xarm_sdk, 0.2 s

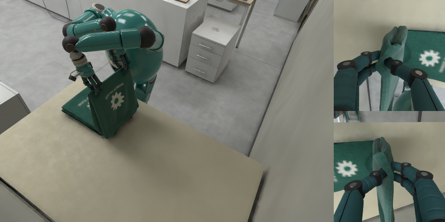R 292 230 346, -2 29 -96, -10 95 29, 3, tips 0 -10 145, 12 10 146, -12 10 147. L 495 239 342, -3 30 -95, 10 -95 -30, 1, tips 0 -2 142, 12 -20 146, -12 -21 145. Base. Camera 916 907 1098, -55 -33 -76, -60 80 9
right.set_servo_cartesian([292.2, 230.3, 346.5, 162.9, 0.7, -174.0])
right.set_gripper_position(21)
right.move_thumb(0.0, -10.5, 144.9)
right.move_index(11.5, 9.5, 146.4)
right.move_middle(-11.5, 10.1, 146.6)
left.set_servo_cartesian([495.1, 238.6, 342.4, -162.5, 0.2, 5.9])
left.set_gripper_position(10)
left.move_thumb(0.0, -1.6, 142.5)
left.move_index(11.5, -19.6, 145.7)
left.move_middle(-11.5, -20.8, 145.2)
base.move(0.0, 0.0, 0.0)

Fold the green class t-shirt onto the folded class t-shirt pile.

right.set_servo_cartesian([294.6, 209.1, 335.5, 163.2, 0.3, -174.0])
right.set_gripper_position(0)
right.move_thumb(0.0, 20.5, 124.9)
right.move_index(11.5, -16.0, 133.1)
right.move_middle(-11.5, -15.7, 132.8)
left.set_servo_cartesian([496.8, 216.7, 331.4, -162.7, 0.2, 5.8])
left.set_gripper_position(0)
left.move_thumb(0.0, -25.8, 124.3)
left.move_index(11.5, 4.1, 136.4)
left.move_middle(-11.5, 0.5, 137.0)
base.move(0.0, 0.1, 0.0)
